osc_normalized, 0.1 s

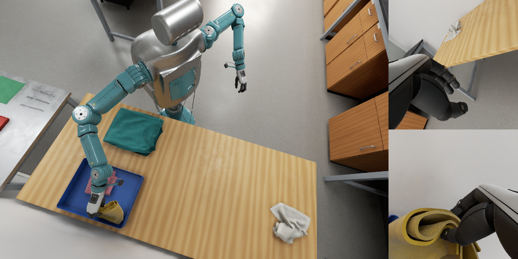R 429 -771 994, 23 -35 -91, 50 -76 42, 9, tips 14 31 125, 21 55 126, 4 55 126. L 354 333 991, 17 -5 -98, -95 26 -17, 29, tips 15 -25 124, 21 -69 125, 4 -69 125. Base. Camera 613 -398 1887, -23 29 -93, 65 76 7

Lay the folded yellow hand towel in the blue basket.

[-0.024, 0.032, -0.010, -0.019, -0.012, 0.001, 1.00, 0.000, 0.000, 0.000, 0.000, 0.000, 0.000, 0.000, 0.000, 0.000, 0.000, 0.000, 0.000, 0.000, 0.000, 0.000, 0.39, 0.000, 0.000, 0.000, 0.000, 0.000, 0.000, 0.000, 0.000, 0.000, 0.000, 0.000, 0.000]
